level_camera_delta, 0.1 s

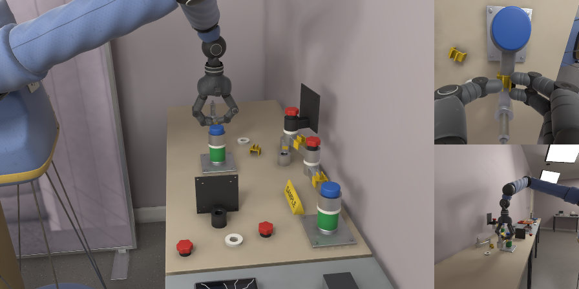R -27 603 1393, -2 100 2, -100 -2 -9, 10, tips 0 -17 157, 15 15 159, -15 15 159. Base. Camera 712, -1 44 90, 100 3 0

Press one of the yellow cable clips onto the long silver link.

R499501499500500500501t500498500i500501500m500501500 B500500500
